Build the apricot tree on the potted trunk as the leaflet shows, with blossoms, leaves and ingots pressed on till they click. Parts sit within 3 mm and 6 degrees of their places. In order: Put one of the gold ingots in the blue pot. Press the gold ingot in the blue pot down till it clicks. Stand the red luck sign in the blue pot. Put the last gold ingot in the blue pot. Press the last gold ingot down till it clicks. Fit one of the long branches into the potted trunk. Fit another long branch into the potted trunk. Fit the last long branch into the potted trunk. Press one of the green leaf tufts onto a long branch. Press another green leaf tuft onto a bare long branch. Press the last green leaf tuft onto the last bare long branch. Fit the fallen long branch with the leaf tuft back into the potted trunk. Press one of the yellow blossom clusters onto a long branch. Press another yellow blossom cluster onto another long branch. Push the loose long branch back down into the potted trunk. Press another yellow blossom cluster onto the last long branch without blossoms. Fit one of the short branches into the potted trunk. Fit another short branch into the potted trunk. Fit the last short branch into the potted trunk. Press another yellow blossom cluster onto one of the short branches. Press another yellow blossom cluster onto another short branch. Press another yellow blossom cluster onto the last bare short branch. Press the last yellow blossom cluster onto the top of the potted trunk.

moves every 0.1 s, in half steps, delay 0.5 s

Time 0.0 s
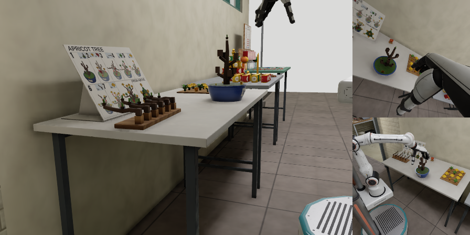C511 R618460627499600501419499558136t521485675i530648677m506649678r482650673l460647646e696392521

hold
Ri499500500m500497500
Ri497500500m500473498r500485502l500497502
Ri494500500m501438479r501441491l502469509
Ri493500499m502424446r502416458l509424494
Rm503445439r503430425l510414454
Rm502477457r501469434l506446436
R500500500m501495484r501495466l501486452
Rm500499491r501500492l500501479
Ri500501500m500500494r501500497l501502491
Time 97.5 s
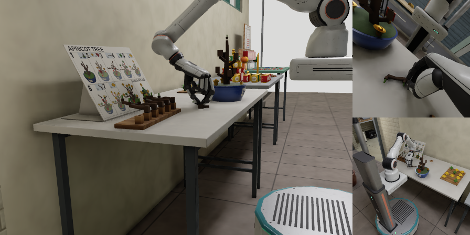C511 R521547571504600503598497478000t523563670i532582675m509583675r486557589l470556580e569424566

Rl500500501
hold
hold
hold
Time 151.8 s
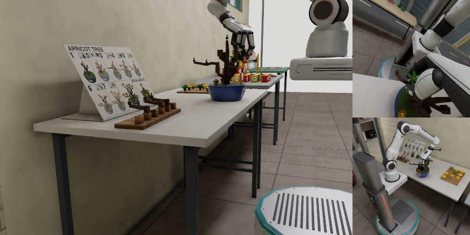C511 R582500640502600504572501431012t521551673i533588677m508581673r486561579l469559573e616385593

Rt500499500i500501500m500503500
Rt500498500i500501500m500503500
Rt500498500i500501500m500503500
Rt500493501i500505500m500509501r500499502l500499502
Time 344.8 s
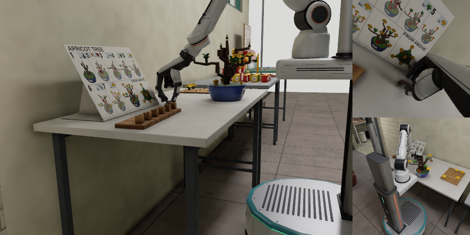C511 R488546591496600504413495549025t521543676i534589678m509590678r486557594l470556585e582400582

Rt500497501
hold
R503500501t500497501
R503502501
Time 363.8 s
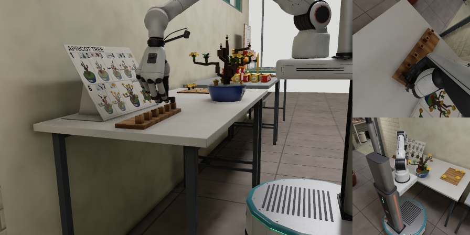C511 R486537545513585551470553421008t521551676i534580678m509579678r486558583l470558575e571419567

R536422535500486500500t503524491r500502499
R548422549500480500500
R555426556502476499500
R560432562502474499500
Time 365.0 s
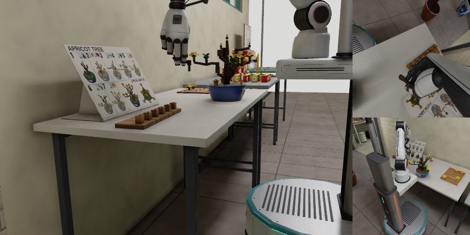C511 R508498569491585552500552414007t521551676i533580678m509579678r486561580l469560572e602384581

R568458576503470496500
R570464580503470496500
R570472580501470497500
R566482576501472497500
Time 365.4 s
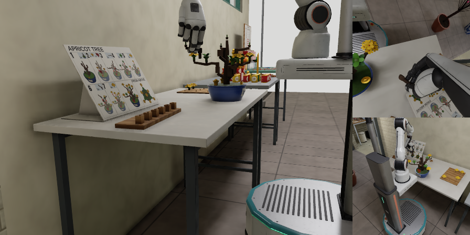C511 R519487583479585549517553417007t521551676i533580678m509579678r486561580l469560572e620376587

R557490564503478496500
R540496546503484496500
R526500529503490496500
R511502512
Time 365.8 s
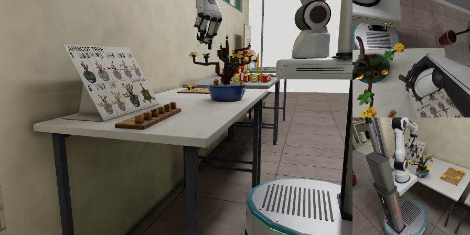C511 R533478599467584542536553423007t521551676i533580678m509579678r486561580l469560572e637373589

R503502505502500499500
R501500502
hold
R502500499502502499500
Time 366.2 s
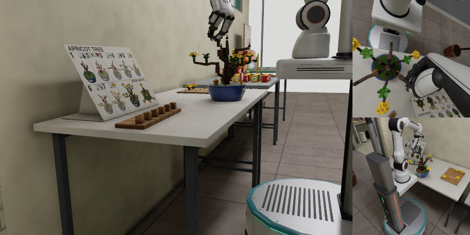C511 R543476611460584536549553430007t521551676i533580678m509579678r486561580l469560572e644372589

R503506496505506502500
R504514495506508503500
R504516495505506504500
R503516498503502501500
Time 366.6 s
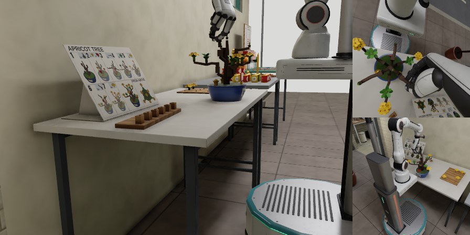C511 R544477612461584536550553431007t521551676i533580678m509579678r486561580l469560572e645372589

R503510501
hold
R501498502498500501500
hold
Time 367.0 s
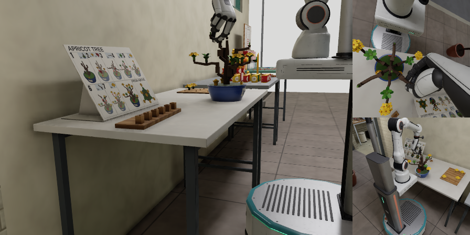C511 R545479611461583541546556431007t521551676i533580678m509579678r486561580l469560572e645372588

R501500502
R501504502
R503508501499500503500
R503510501
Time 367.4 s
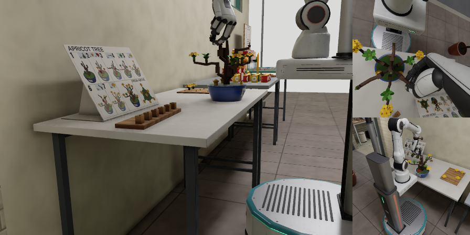C511 R545481611462582542546556431007t521551676i533580678m509579678r486561580l469560572e645372588

R503510501
R503510501
R503510501
R500510500
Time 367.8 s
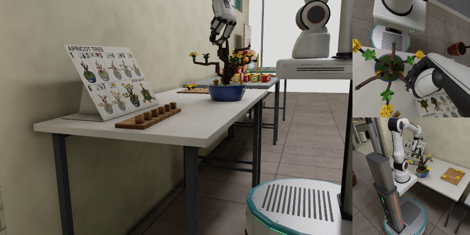C511 R545481612461582542545556431007t521551676i533580678m509579678r486561580l469560572e645372588

R500510500501500497500
R500508500503500496500
R501504502503500496500
hold
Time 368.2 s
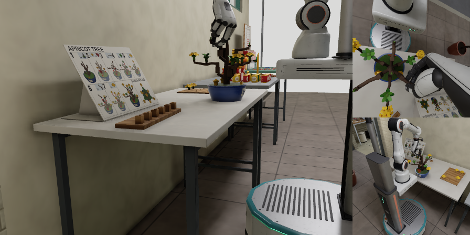C511 R545484611460582541545557431007t521551676i533580678m509579678r486561580l469560572e644372589

hold
R503500501t502515495i499492497m499493497
Rt500502500i500499500m500499500
Rt500499500i500501500m500501500
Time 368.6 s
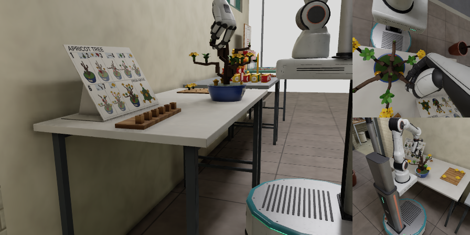C511 R545486611462582543546557432007t521551676i533580678m509579678r486561580l469560572e642372589

Rt500499500i500502500m500502500
Rt500499500i500502500m500502500
Rt500498500i500503500m500503500
Rt501496500i500506500m500506500r500498503l501498503
Rr500496505l500498504
Rt501499500i500503500r500497509l501497508
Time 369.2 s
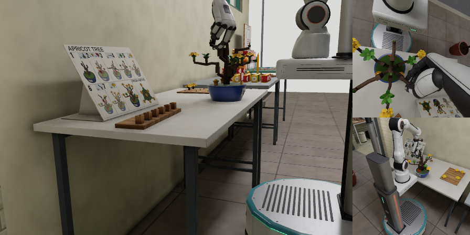C511 R545486611462582543546557432011t520548677i534581679m509580678r486561580l469560572e642372589

Rt500501500r500499506l500499505
Rr500500504
Rr500500503l500500502
Rr500500503l501500502
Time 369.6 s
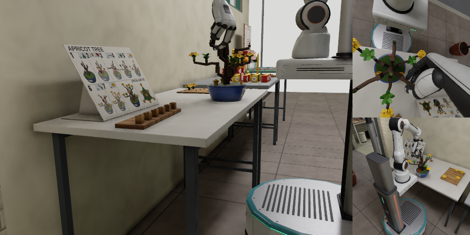C511 R545486611463582543546556432021t521545677i534587679m509587678r486558584l469558576e642372589

Rr500500503l501500502
Rr500500503l501500502
hold
Rl500499502
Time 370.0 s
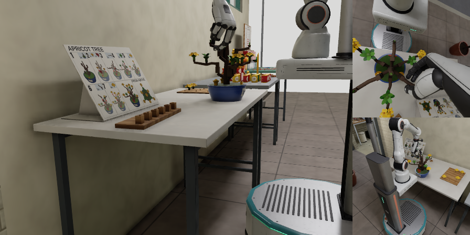C511 R545486611463582543546556432020t521546677i534587679m509587678r486557589l469557580e642372589

R501500502
hold
Rl501500501
hold
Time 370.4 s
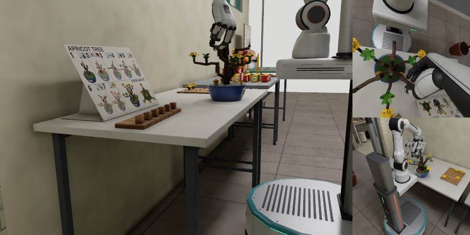C511 R545486611462582543546556432020t521546677i534587679m509587678r486557593l469556584e642372589

hold
R505484493t500496500i500503500m500504500
R512468484t500490500i500509500m500510500
R520452482500502500500t500485500i500514500m500514500
R520442486499508498500t500483500i500517500m500517500
R508438498495518496500t500484500i500516500m500516500
R498444513493526492500
R486454528491534492500
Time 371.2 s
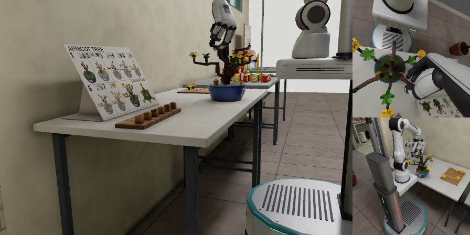C511 R545484610462582543546557432024t521544677i534589679m509589678r486557594l470556585e645372588

R482468538491538492500
R483482547491536492500
R484492553490536494500
R488504560491538496500
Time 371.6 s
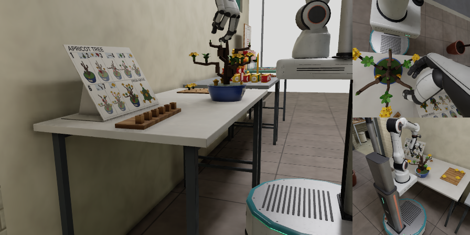C511 R548472608467584544541554427064t521524677i534609679m509610678r486557594l470556585e649372588

R493514566491536496500
R499524572489534497500
R504534576490534499500
R508542583490536499500
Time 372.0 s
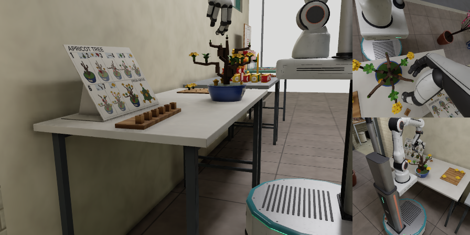C511 R546466617484589543523546414070t521521677i534612679m509612678r486557594l470556585e639373590

R510546586490536499500
R510550591491534500500
R508552592492534502500
R509554589490536503500
